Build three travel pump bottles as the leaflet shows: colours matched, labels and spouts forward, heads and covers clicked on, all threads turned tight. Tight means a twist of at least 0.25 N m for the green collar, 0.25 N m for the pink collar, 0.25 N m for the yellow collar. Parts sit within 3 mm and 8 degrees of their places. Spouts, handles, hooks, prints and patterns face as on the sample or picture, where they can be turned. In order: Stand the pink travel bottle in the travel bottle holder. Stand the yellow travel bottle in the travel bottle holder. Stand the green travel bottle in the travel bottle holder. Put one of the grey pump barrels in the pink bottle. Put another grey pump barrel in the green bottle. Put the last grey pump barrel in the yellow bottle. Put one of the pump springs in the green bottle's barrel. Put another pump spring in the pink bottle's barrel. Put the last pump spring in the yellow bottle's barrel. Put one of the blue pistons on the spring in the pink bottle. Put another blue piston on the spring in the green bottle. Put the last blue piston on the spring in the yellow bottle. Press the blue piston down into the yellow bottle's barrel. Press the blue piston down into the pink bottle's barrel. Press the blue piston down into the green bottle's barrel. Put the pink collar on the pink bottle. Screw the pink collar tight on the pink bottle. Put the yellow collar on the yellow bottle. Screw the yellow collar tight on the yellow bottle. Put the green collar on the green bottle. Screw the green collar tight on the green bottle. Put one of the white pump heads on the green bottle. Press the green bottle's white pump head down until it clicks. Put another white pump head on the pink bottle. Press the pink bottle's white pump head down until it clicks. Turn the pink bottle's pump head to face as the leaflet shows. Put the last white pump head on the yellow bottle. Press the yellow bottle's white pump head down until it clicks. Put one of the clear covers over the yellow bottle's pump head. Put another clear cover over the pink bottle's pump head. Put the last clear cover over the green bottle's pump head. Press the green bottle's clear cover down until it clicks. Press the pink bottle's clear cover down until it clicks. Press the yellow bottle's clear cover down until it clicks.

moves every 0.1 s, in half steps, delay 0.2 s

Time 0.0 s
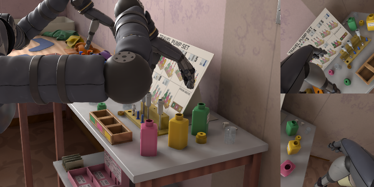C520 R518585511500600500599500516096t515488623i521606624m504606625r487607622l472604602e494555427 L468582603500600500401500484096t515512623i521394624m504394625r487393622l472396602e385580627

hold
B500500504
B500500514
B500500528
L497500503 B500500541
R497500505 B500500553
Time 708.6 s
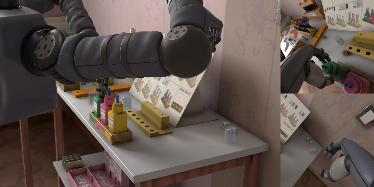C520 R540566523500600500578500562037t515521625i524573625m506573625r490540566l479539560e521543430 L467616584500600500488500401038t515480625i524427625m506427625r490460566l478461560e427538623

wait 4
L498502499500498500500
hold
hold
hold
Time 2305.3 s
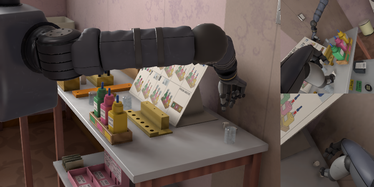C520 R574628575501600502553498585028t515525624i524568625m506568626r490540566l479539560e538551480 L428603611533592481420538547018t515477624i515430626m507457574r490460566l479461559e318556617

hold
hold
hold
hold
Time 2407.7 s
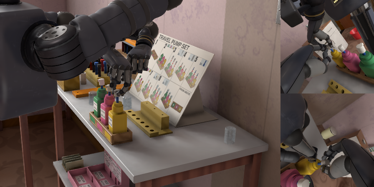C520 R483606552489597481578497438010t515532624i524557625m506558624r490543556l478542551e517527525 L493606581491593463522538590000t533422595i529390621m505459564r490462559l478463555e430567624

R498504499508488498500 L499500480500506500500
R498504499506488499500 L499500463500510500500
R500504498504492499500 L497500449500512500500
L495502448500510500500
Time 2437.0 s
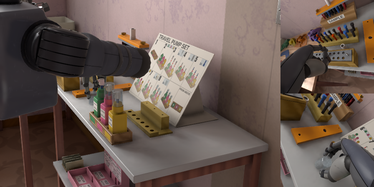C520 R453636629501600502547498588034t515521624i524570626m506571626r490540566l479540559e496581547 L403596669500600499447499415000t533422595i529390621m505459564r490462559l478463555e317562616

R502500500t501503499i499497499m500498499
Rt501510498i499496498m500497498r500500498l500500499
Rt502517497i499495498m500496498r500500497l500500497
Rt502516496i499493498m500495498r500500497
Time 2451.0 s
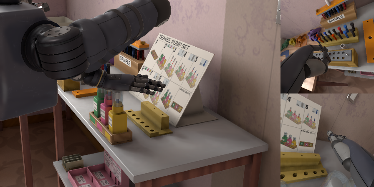C520 R497619567547586522588455488028t556604574i526640601m504653602r483644598l460623585e509541539 L403596669500600499447499415000t533422595i529390621m505459564r490462559l478463555e317562616

R502538500505500497500
R504540499e495544514
R504540499e492546517
R506540500
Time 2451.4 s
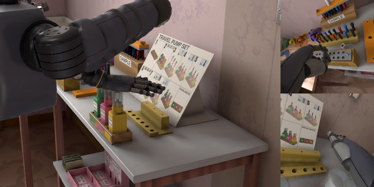C520 R496620566544588518590458490028t556604574i526640601m504653602r483644598l460623585e510541539 L403596668500600500447500415000t533422595i529390621m505459564r490462559l478463555e317562616

hold
hold
hold
R506542500
R506544500
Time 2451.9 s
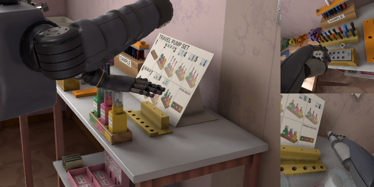C520 R496621566542589517591459491028t556604574i526640601m504653602r483644598l460623585e511542538 L403596668500600500447500415000t533422595i529390621m505459564r490462559l478463555e317562616

hold
hold
R507514504
R508488506
R508472506e479486516
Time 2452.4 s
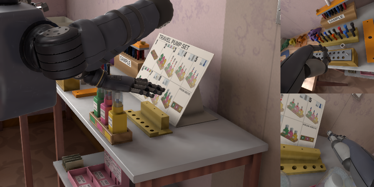C520 R496621566541590516591460492028t556604574i526640601m504653602r483644598l460623585e512542538 L403596668500600500447500415000t533422595i529390621m505459564r490462559l478463555e317562616

R503462503e482470509
R508456500e488452495
R522452499e493436481
R554450495e515430453
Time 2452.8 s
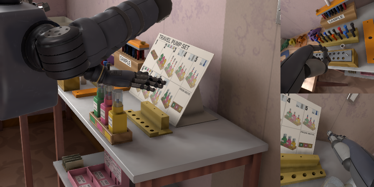C520 R498613567546586522589455488028t556604574i526641601m504653602r483644598l460623585e509534538 L403596669500600499447499415000t533422595i529390621m505459564r490462559l478463555e317562616

R582450492
R598456490e551458409
R598464490e551472409
R582476492
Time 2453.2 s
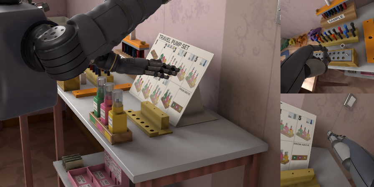C520 R511604566547585522588455487028t556604574i526641601m504653602r483644598l460623585e513523528 L403596669500600499447499415000t533422595i529390621m505459564r490462559l478463555e317562616

R561484495i500499500
R532492498i501503496
hold
hold
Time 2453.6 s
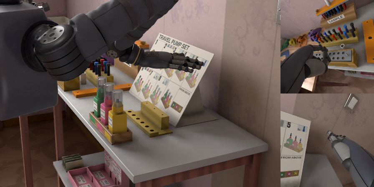C520 R527599564547586522588455487027t556604574i526639603m504653602r483644598l460623585e521519512 L403596669500600499447499415000t533422595i529390621m505459564r490462559l478463555e317562616

hold
Ri500499500
Ri500503496
Lt500506507i499501500m500501504r500501501
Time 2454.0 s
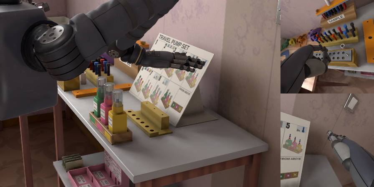C520 R527599564547585523588455487028t556604574i527641601m504653602r483644598l460623585e521518511 L403596669500600499447499415000t533422595i529390621m505459564r490462559l478463555e317562616

Lt497527523i496502502m500500524r500505511l501502504
Lt490561531i494503502m500474552r499493542l501503526
Lt487575520i494504502m499441553r497458560l498480549
Ri500499500 Lt486560505m499444532r499430546l493440543
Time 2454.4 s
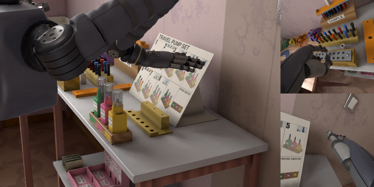C520 R527599564547585523588455487028t556604574i526641600m504653602r483644598l460623585e521518511 L403596669500600499447499415000t531439612i526391623m505462581r490466567l479465558e317562616

Ri500503496 Lt491534496m499465508r499440517l492437520
Lm500482500r498469500l497456497
Lr499490498l500485495
Ll501493496
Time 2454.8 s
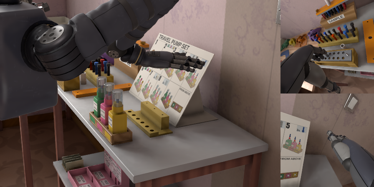C520 R527599564547585523588455487027t556604574i526640602m504653602r483644598l460623585e521518511 L403596669500600499447499415096t516509624i521394624m504401626r488399623l471407607e317562616

Ri500499500 Lm500499500
Ri501502497
Rt511492504i500499501m500498502
Rt523467521i498489510m500487512r501495506l501499502
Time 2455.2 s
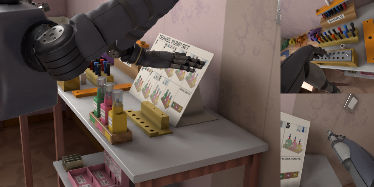C520 R527599564547585523588455487027t556604574i526639602m504653602r483644598l460623585e521518511 L403596669500600499447499415096t515512623i521394624m504394625r487393622l473398603e317562616

Rt514438538i496480516m500476518r502486512l503497504
Rt478416545i496471518m500463519r504471520l507491510
Rt440416529i497478512m500467512r503477514l509485514
Rr502483508l507489510
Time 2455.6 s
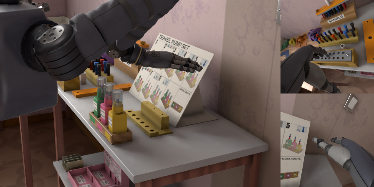C520 R527599564547585523588455487055t576558604i523623615m504634617r484634608l462621588e521518511 L403596669500600499447499415096t515512623i521394624m504394625r487393622l473398604e317562616

Rt469473498r501488505l504494505
Rt489491497r501492503l502495503
Rt496497499
hold
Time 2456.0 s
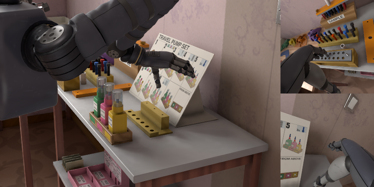C520 R527599564547585523588455487096t518490624i521606624m504607626r487609621l470607600e521518511 L403596669500600499447499415096t515512623i521394624m504394625r487393622l473398604e317562616

hold
hold
hold
hold
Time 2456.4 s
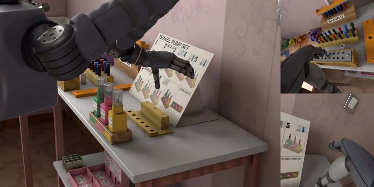C520 R527599564547585523588455487096t515488623i521606624m504607626r488607621l472604602e521518511 L403596669500600499447499415096t515512623i521394624m504394625r487393622l473398604e317562616

hold
hold
hold
hold
